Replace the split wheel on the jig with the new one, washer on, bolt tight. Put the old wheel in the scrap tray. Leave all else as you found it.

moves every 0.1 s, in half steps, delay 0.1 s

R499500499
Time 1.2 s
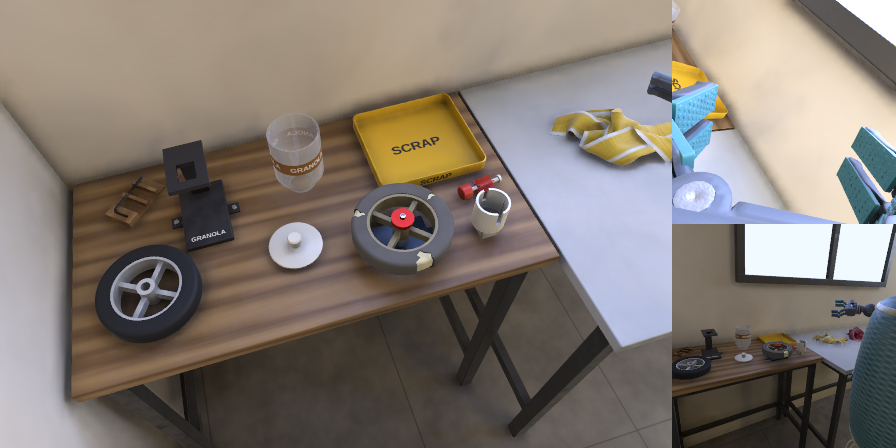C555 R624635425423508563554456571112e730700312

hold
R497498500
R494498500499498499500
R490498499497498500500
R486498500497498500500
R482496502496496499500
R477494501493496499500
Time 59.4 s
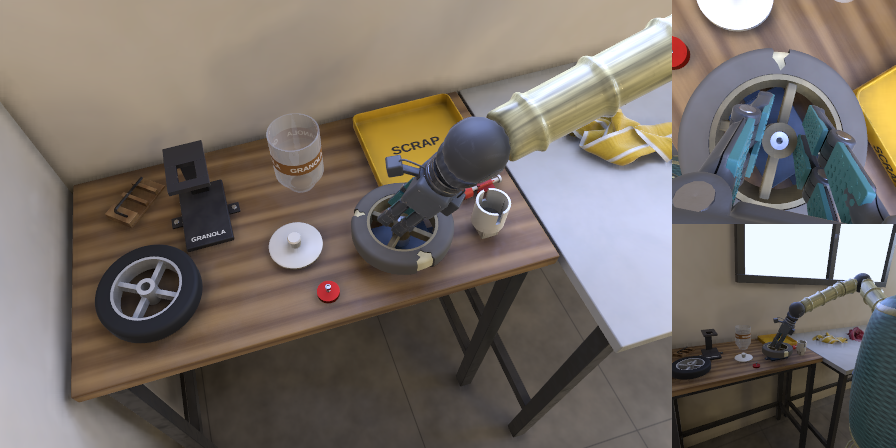C555 R518680381462590521548500588030e650590397

R500456500
R500444500
R499438504
R503434514501502501500
R510438545501508501500
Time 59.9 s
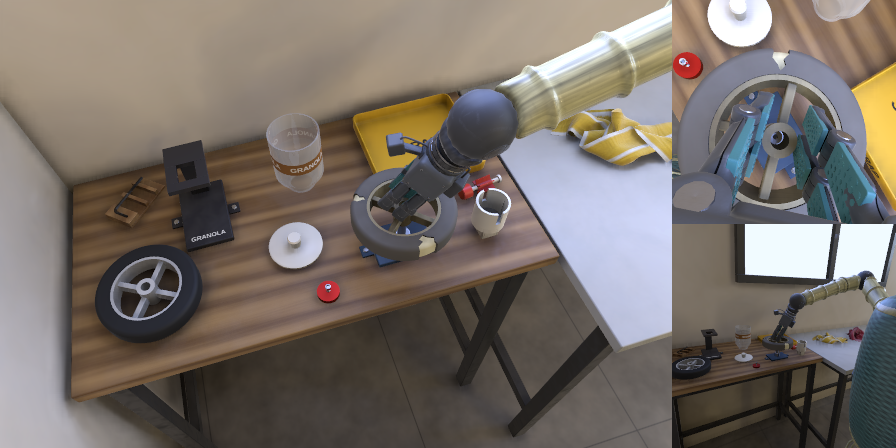C555 R518668382462590521548500587031e653586395

R516448576500512500500
R521468600500514500500e532522498
R525486611501516499500
R528496614501516499500
R526498612501518499500
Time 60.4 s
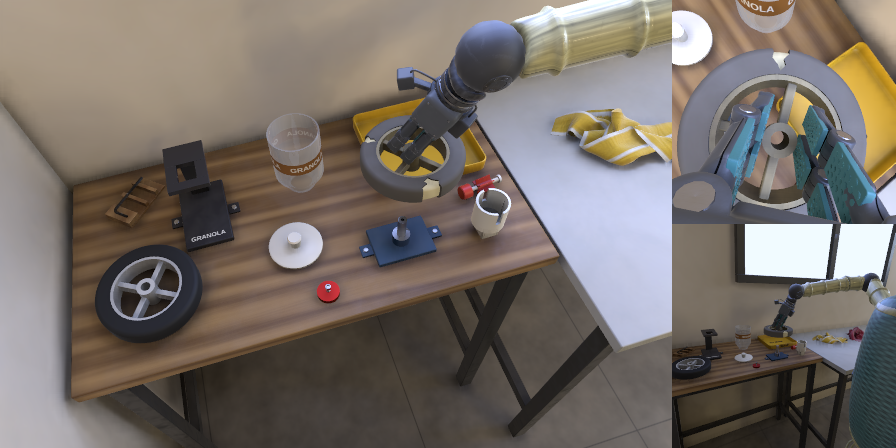C555 R523659406465590525559500581030e662589393

R525500611501518501500
R525510611501516501500
R524532600503514500500
R519554581503512500500
R511564552503508500500
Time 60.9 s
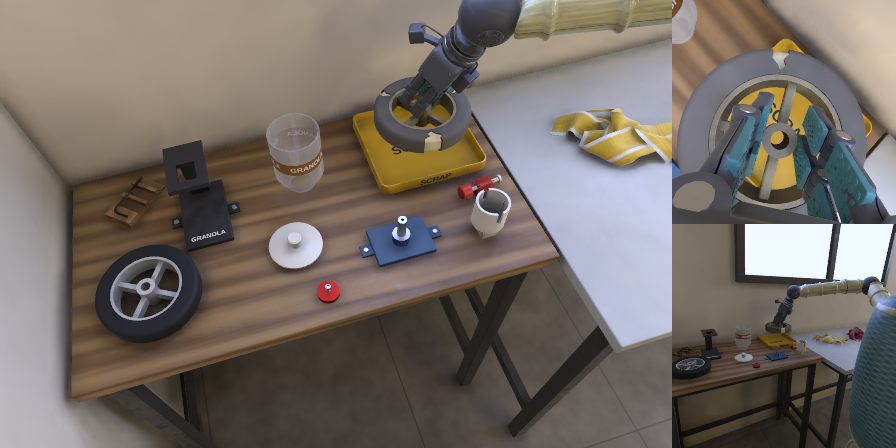C555 R530664436469590530570500572030e665594394

R506562525501504501500
R502546507500502500500
R499526499
R498510496
hold
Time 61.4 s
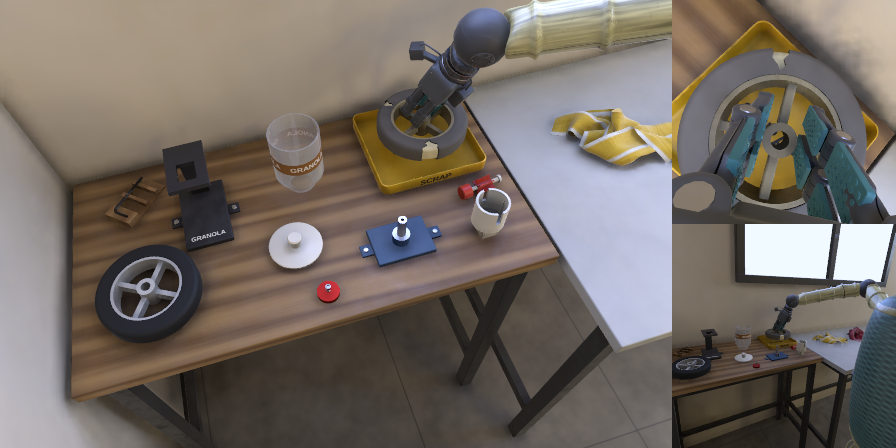C555 R531677441470590531572500570030e663598396

hold
hold
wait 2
R498494496
hold
hold
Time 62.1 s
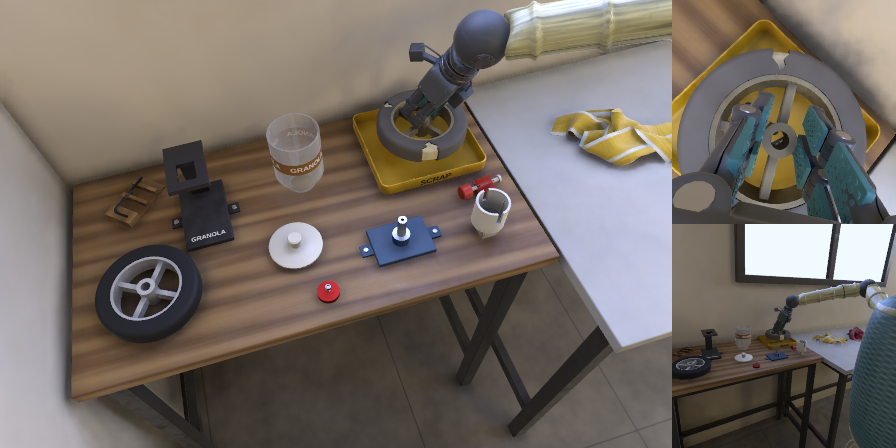C555 R531677441470590531572500570030e663598396

hold
R494502495
R491512492
R493524493
R498534496
R500530497
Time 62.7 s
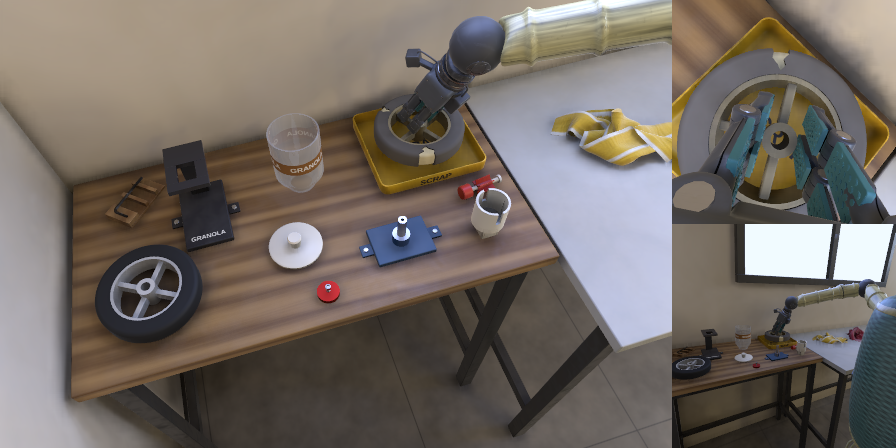C555 R530680440470590531572500570030e661598397

R500520497e499514504
R500510497
R500508497
hold
hold
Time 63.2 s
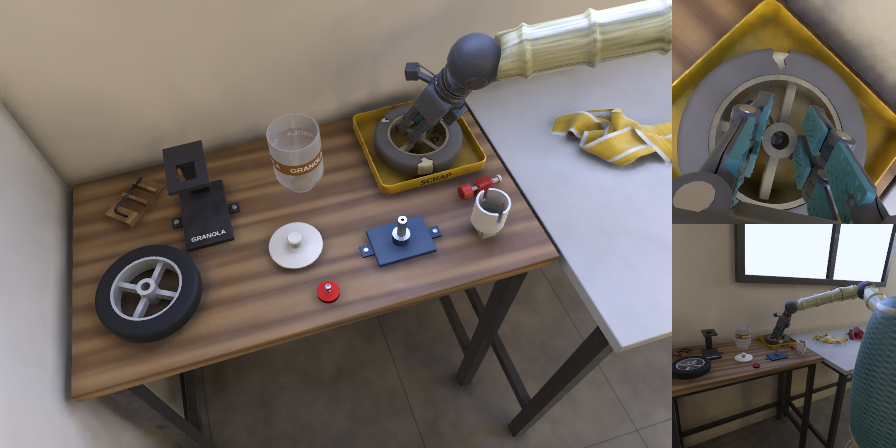C555 R530687440470590531572500570031e660601398

R500500497500500500515
hold
hold
R500500500
hold
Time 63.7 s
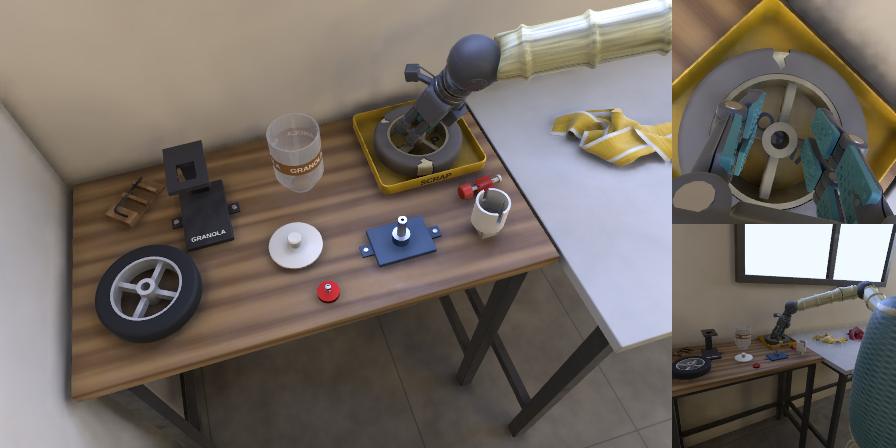C555 R530687440470590532572500570046e660601398

hold
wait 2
R499484499
R499464499
R496432496
R491406492
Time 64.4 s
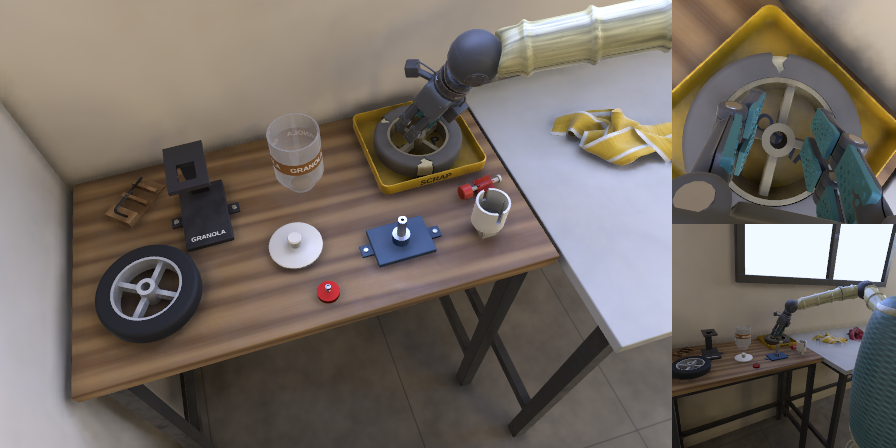C555 R530683440469590531572500570046e661600397

R475392482500496500500
R457396470500494500500
R434420454499492499500
R413448440499488499500
R402476432500486500500
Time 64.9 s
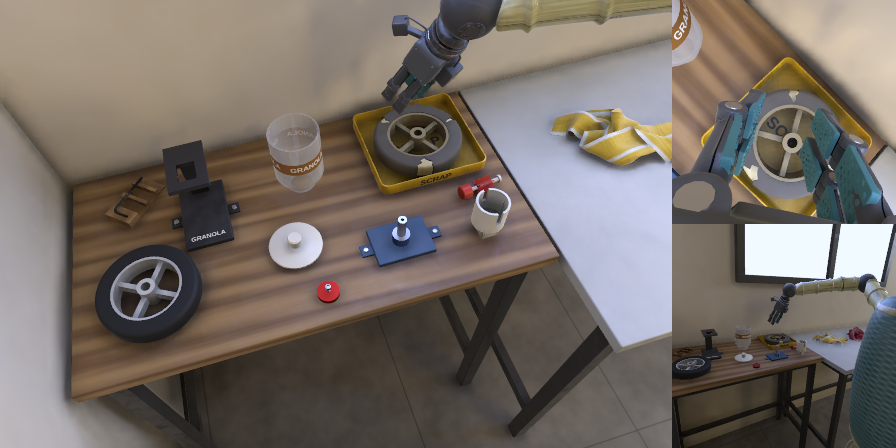C555 R521658434468590530569500573046e656589395

R399492430500486500500e410472506
R399500430500486500500
R399500430500486500500
R399500430499486501500
R399500427499486501500
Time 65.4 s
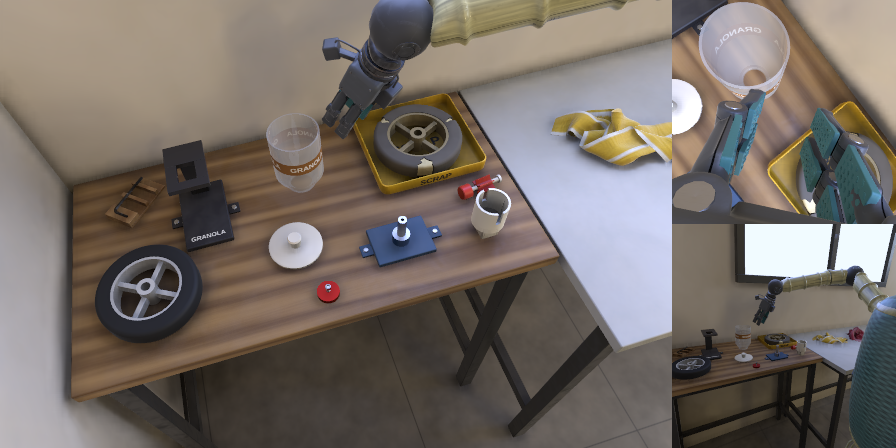C555 R494655415466590526559499581046e631580395

R399500430500486500500
R397500428500486503500
R399500430500486503500
R402498429500486503500
R400498431500486503500
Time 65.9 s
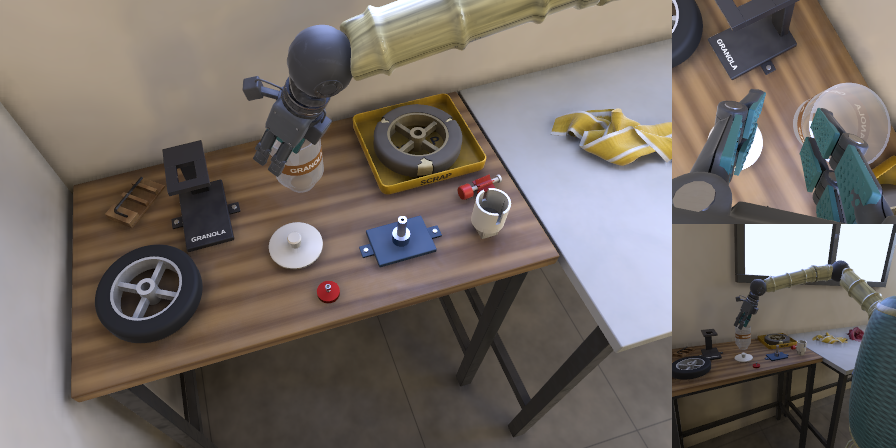C555 R466655396462590520548500588046e604575392

R399500430501484501500
R399500430501484501500
R399500430500486503503
R400500431500486503500
R400500431500486503500
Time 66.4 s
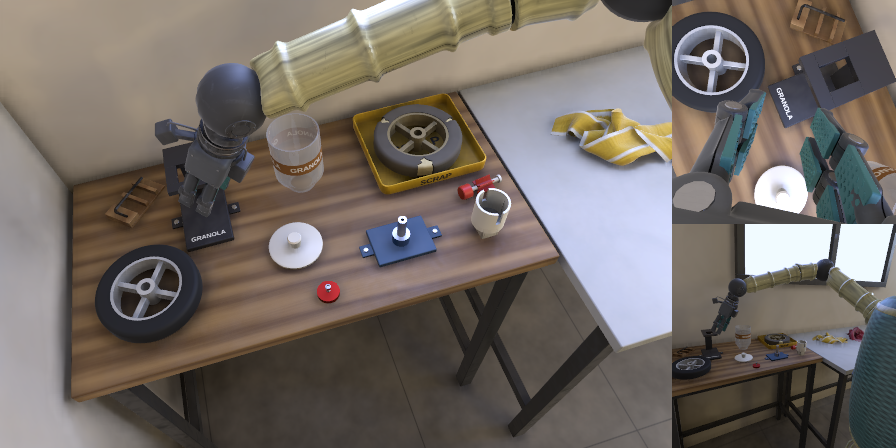C555 R438655376459590515535500594048e577576385

R402508432500486503500
R406522434502488504500
R420552444502490504500
R438578458502492504500
R464584477500494503500
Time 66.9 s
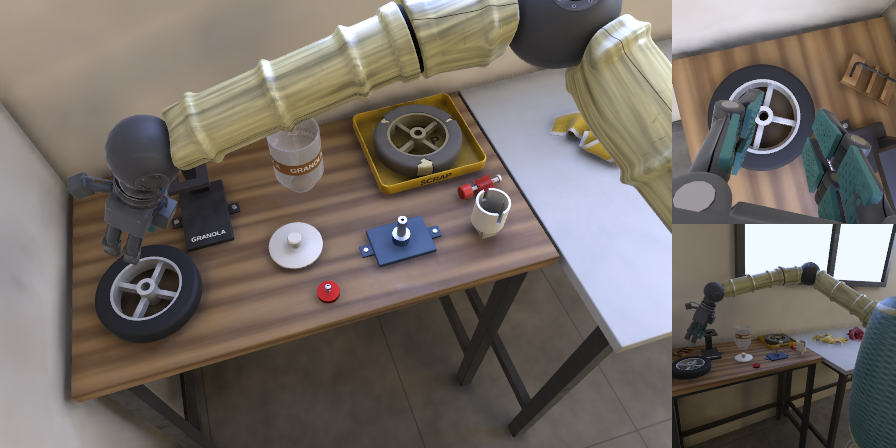C555 R412661358457589510524500597049e552584375

R484574491
R496554499501500501500
R500532500
R503514500
hold
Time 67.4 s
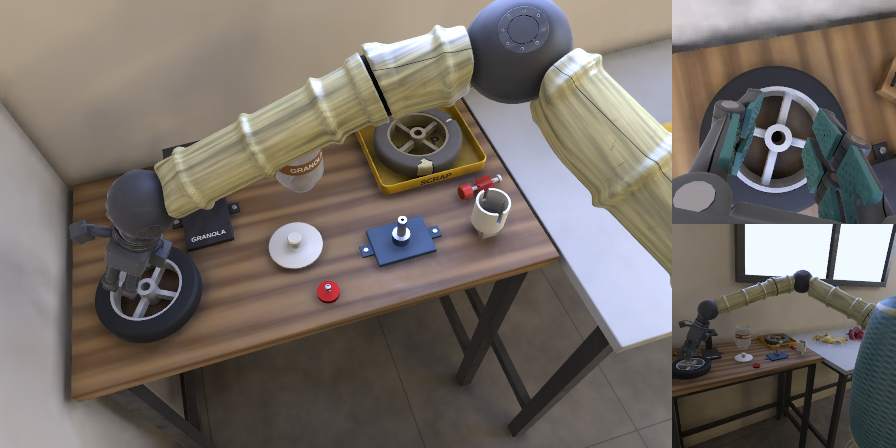C555 R407678355455589510521500598049e545592373

hold
hold
hold
hold
R500500503
hold
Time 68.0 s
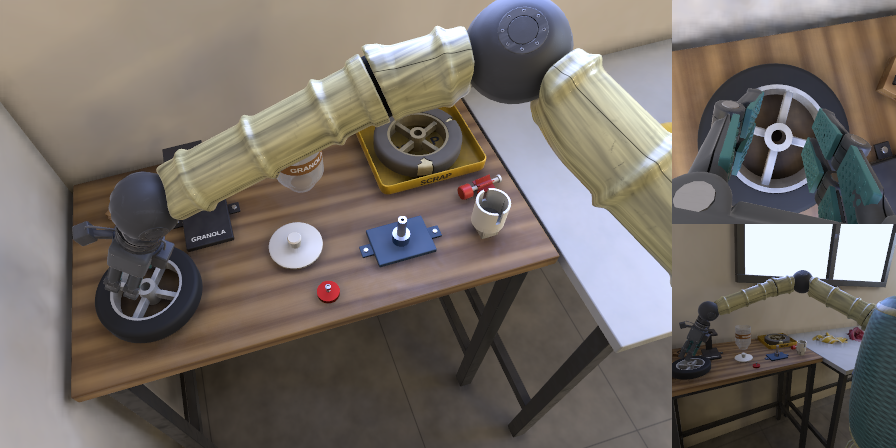C555 R407679355455589510521500598049e545592373

hold
R500500500
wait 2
R500512500500500500497
R500524500
R499532501
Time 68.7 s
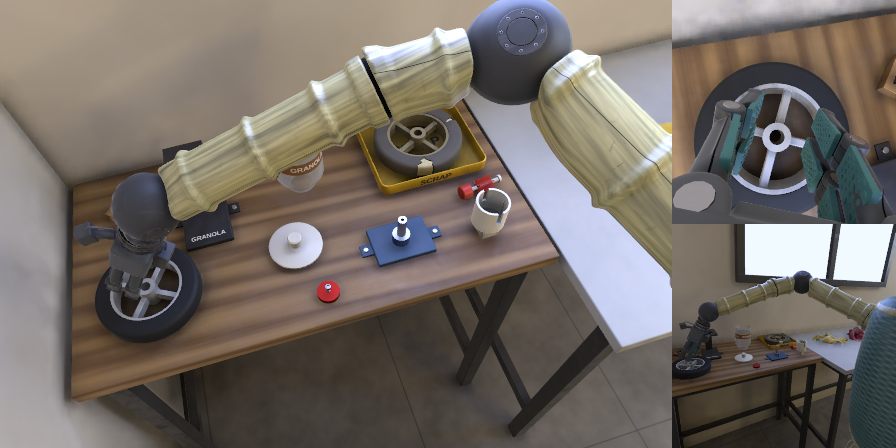C555 R407681355455589510521500598046e545593373

R499532501
R500528500
R500520500
R500510500
hold
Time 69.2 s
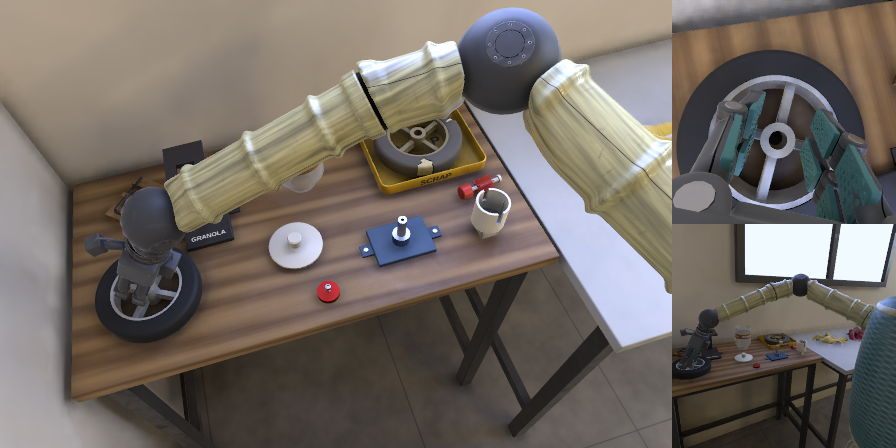C555 R407688356455589510521500598046e543597374

hold
R500500497500500500460
R499500499500500500460
R499500499500500500460
R500500500
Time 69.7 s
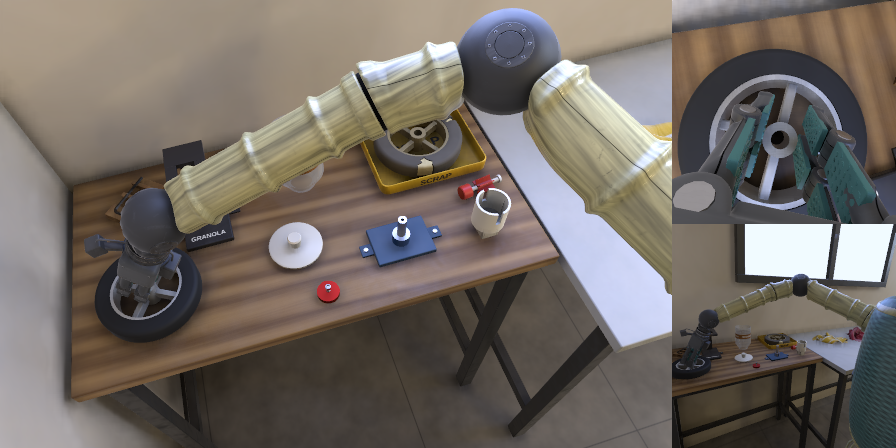C555 R407688356455589510521500598030e543597374

hold
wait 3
R501486501
R509474503
R534458507500502500500
R567450514500504500500
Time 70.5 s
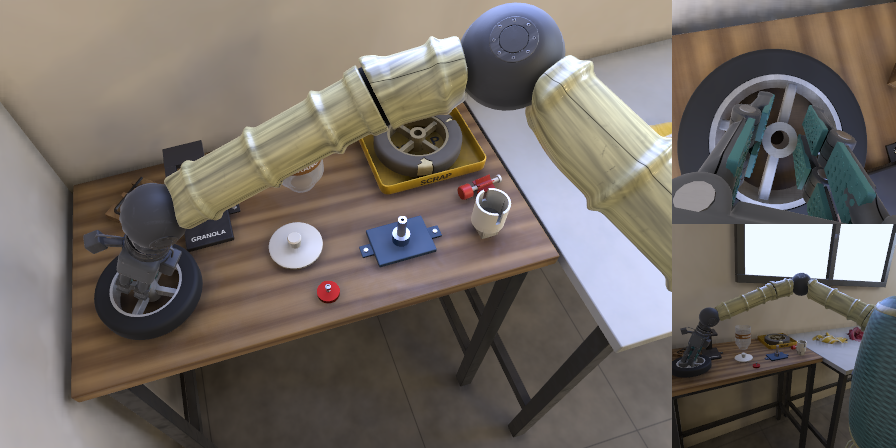C555 R408685356455589510521500598030e544595374

R591456520500506500500
R604468524499508499500
R608478525499510499500
R610478526499510499500
R611478525500508497500
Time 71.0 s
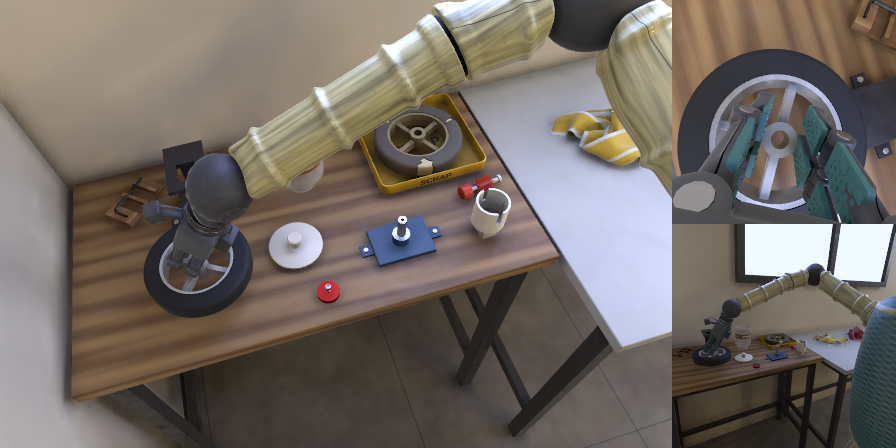C555 R434676362456589513528500596030e565583382

R611480525500508497500
R610482524500510497500
R611480525499510499500
R611478525500508500500e608490522
R610480526501508499500
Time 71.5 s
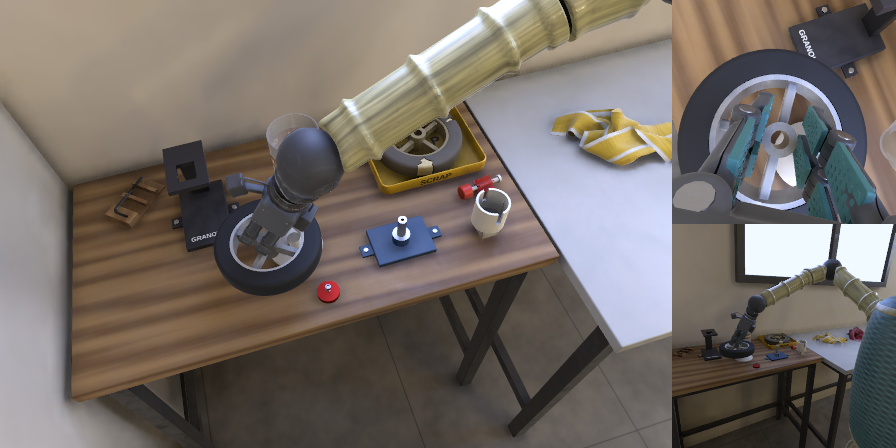C555 R464671369457589516536500593030e592574389

R610482526500510497500
R611480525499510499500
R611480525499510499500
R611480525501508499500
R607484526501508499500
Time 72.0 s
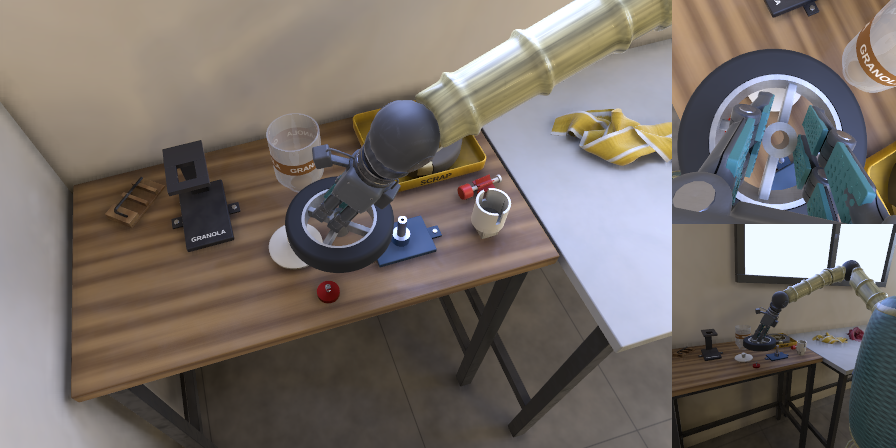C555 R494666376459589520544501590030e624574393

R601488524500508500500
R587500519499508499500
R566512515500506497500
R537516507501504499500
R517516502
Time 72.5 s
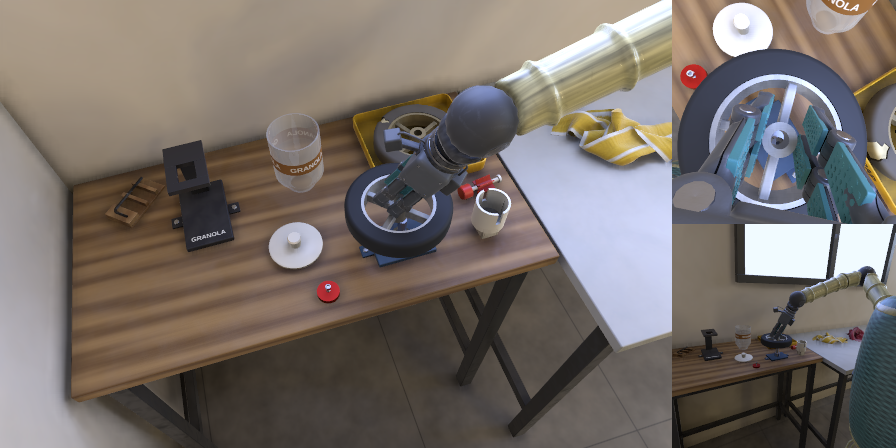C555 R517666381460589522549500587030e651580392

R506508500
hold
hold
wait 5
R500500497
R500502497
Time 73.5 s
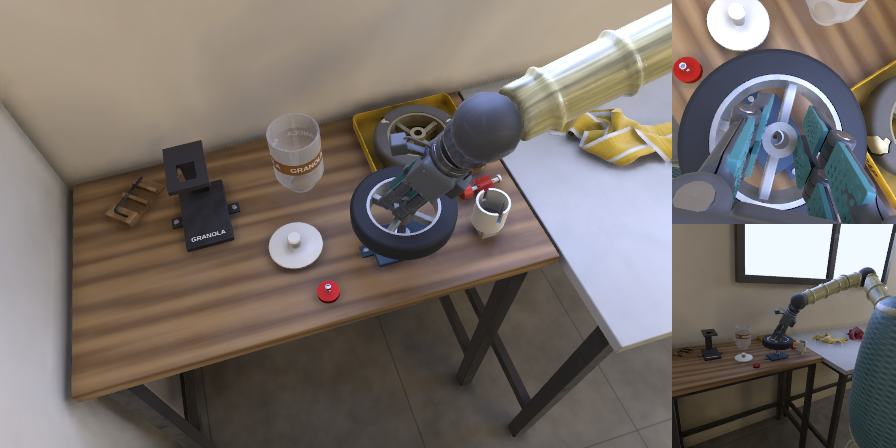C555 R518668381460589523550500587030e653581393

R500506497
R500508497
R501508499
R501508499e499510504
R501508499
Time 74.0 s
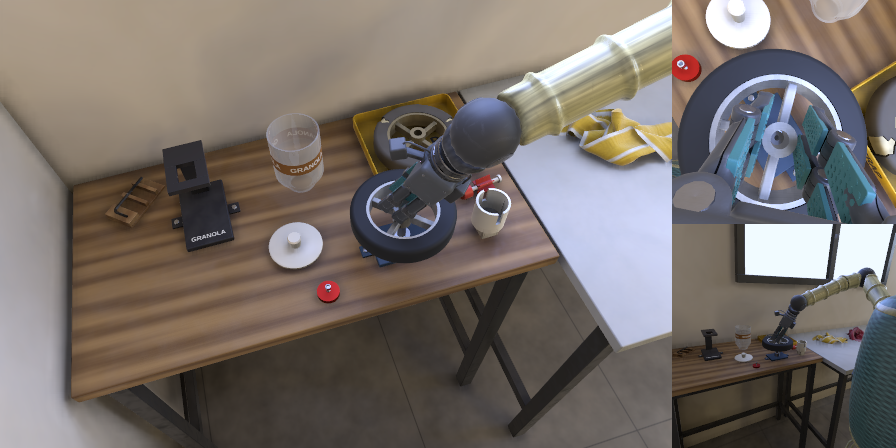C555 R518671381460589523550500587030e652582393

R500508500
R499508499
R500508497
R500510497
R500514497
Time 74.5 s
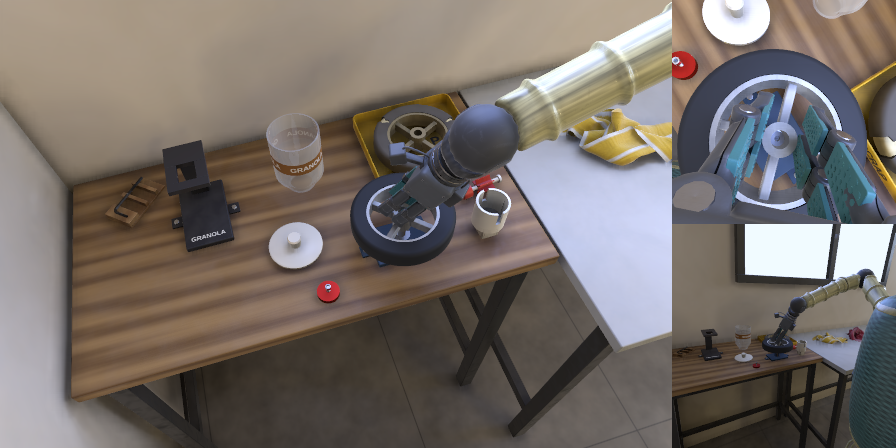C555 R518673381460589523550500587031e651583394

R500498500
hold
hold
hold
R500496497
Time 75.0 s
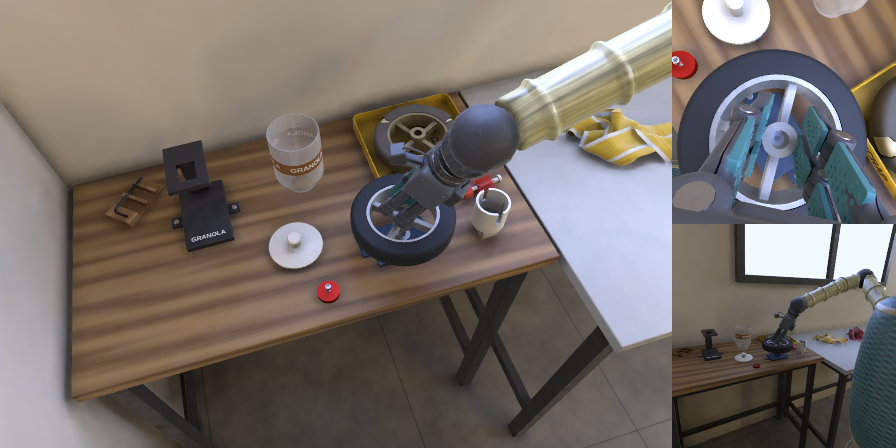C555 R518673381460589523550500587030e651584394

R500496497
R500498497
R500502497
R501506499
R500508500
R500508500
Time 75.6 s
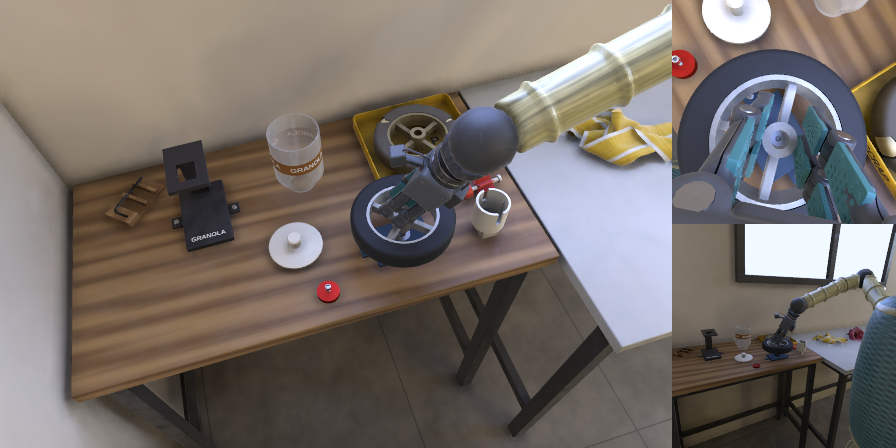C555 R518674381460589523550500587030e651584394

R500508497
R500508497
R501508499
R501508499
R501508499
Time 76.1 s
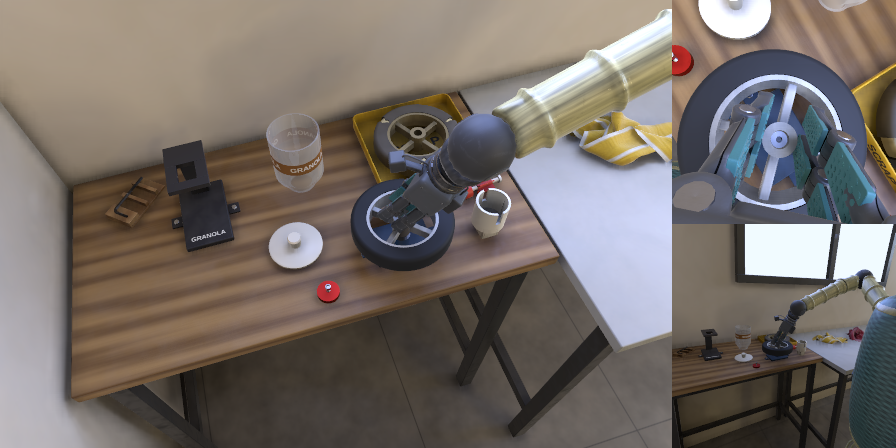C555 R518677381460589523550500587030e650585395

R499508499
R499508499
R501506499
hold
hold
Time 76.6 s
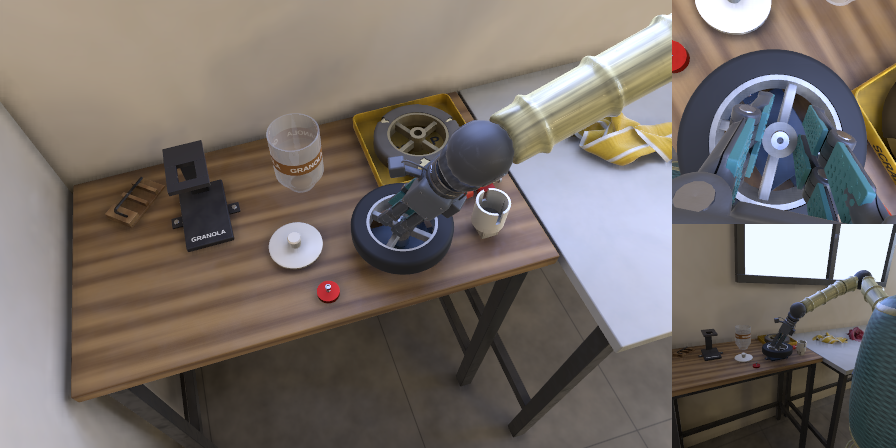C555 R518680381460589523550500587030e649586395

R499498499
hold
R499500499500500500515
hold
hold
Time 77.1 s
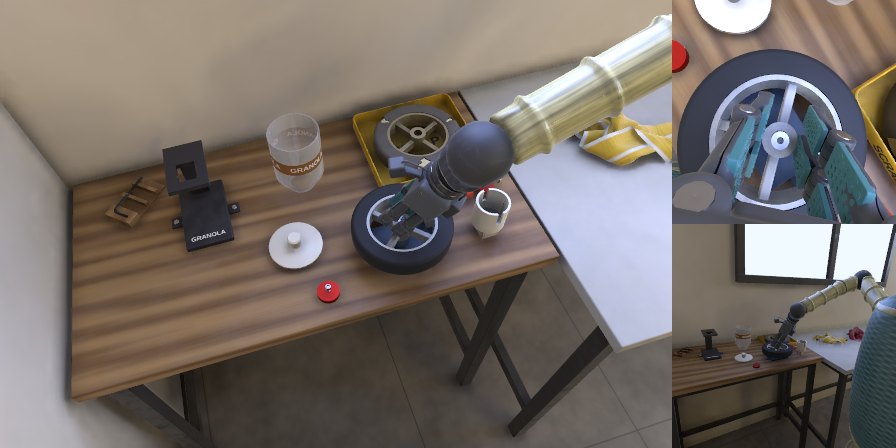C555 R518680381460589523550500587031e649586395

hold
hold
hold
R500486500
R499472499501498499500
R490466490504486493500
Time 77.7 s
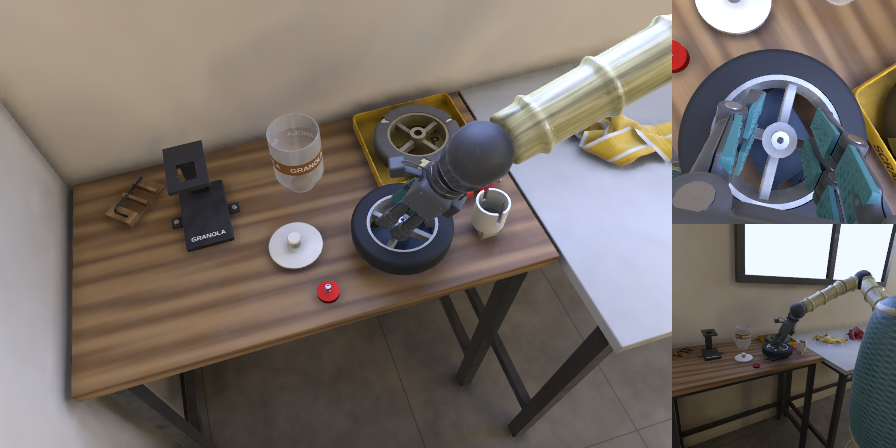C555 R518679381460589523550500587046e650585395

R480472481508470486504
R465484473511454477500
R456494465513440471506
R452502460513432471500e409472497
R452508460512430473500e411484498
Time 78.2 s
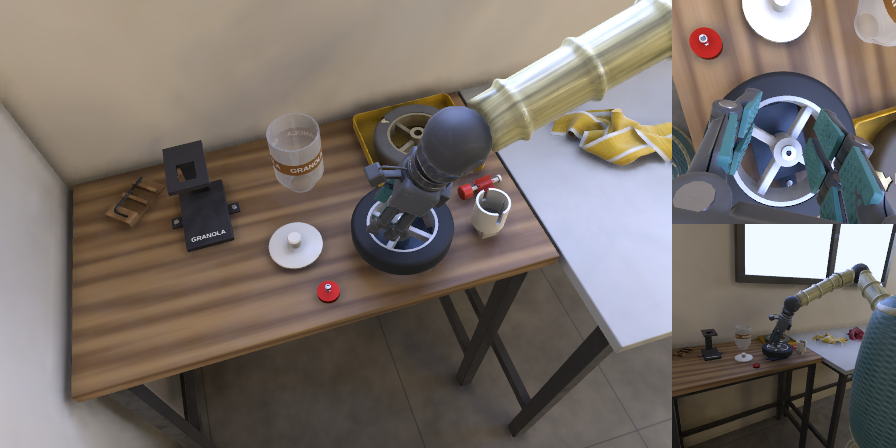C555 R511674376468593518517487598052e637576393

R454512462509428473500e411490498
R454512462508428474504e414498498
R452514460505428477500
R454516462502426477500
R455520463499426477500
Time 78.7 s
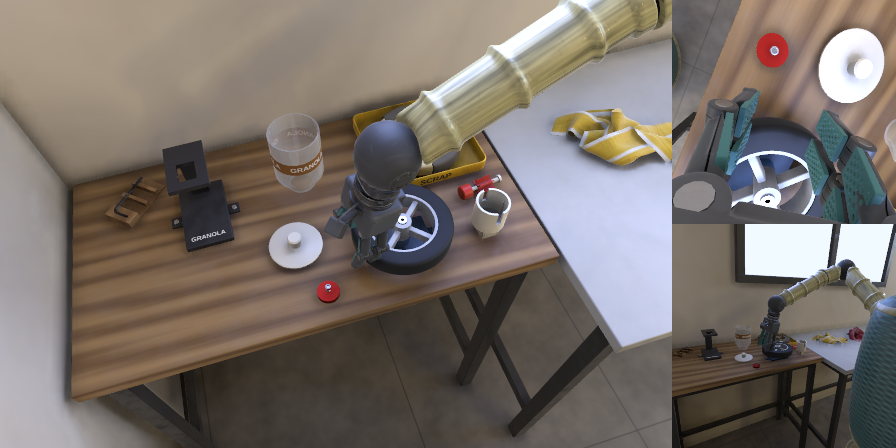C555 R498677365484598509449483584056e613574392

R455522463497428480504
R459526467495436485500
R468530473495448487500
R480528484497466494500
R490522490499484499500
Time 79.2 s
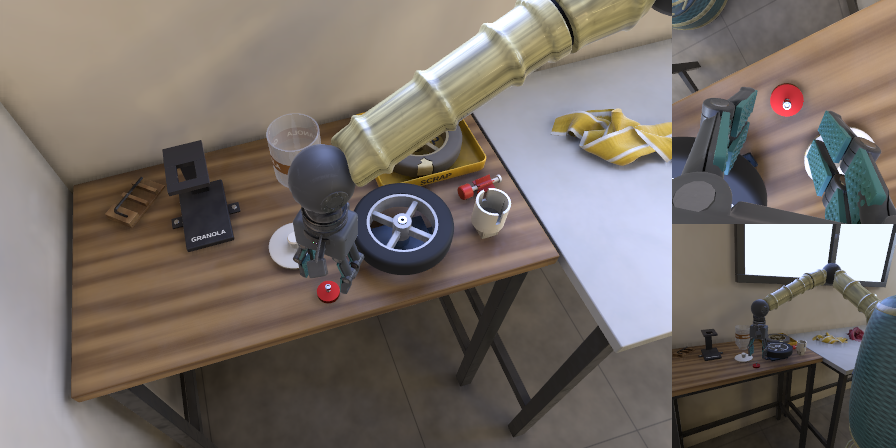C555 R487683356499600501407499538060e593580392

R497510497500494500500
hold
hold
hold
R503512500500500500495
